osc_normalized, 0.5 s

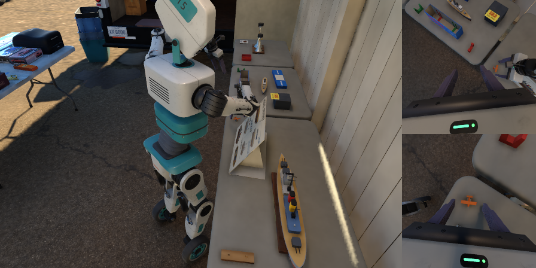R 548 82 48, 9 21 -97, 92 -40 0, 85. L 540 271 320, 42 1 -91, 1 -100 0, 70. Base. Camera -545 -923 1016, 49 63 -61, 79 -61 0

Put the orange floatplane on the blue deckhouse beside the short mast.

[0.010, 0.024, -0.138, 0.000, 0.000, 0.000, -0.18, 0.000, 0.000, 0.000, 0.000, 0.000, 0.000, -0.09, 0.000, 0.000, 0.000]
